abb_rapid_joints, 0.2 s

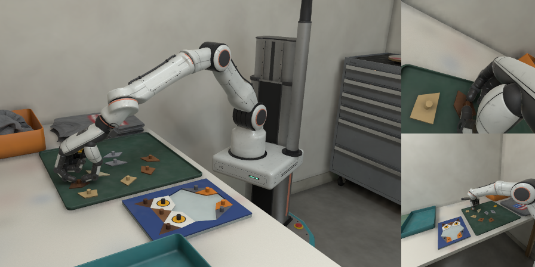R joints 7 35 74 -50 52 46, 806 -176 10, 3 -4 -100, 68 -73 5, 2, tips 25 50 155, 25 84 157, 9 62 105, -14 57 93, -30 55 84. Torso joints 299. Base. Camera 1448 772 575, -75 -56 -35, -60 80 1
MoveAbsJ [7.5,34.7,74.0,-49.7,51.6,46.0], vmax, fine, tool0;
g_MoveTo 2.1;
Set_thumb [24.7,49.6,154.6];
Set_index [25.4,84.4,157.3];
Set_middle [9.0,61.6,105.1];
Set_ring [-13.7,57.4,93.4];
Set_little [-30.2,55.3,84.4];
Set_torso [299.5];
Set_base [0.0,0.0,0.0];

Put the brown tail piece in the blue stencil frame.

MoveAbsJ [7.5,34.7,74.3,-49.8,51.3,46.4], vmax, fine, tool0;
g_MoveTo 0.0;
Set_thumb [24.7,50.9,154.6];
Set_index [26.1,79.9,156.3];
Set_middle [9.0,61.7,105.0];
Set_ring [-13.8,57.6,93.1];
Set_little [-29.6,55.0,83.8];
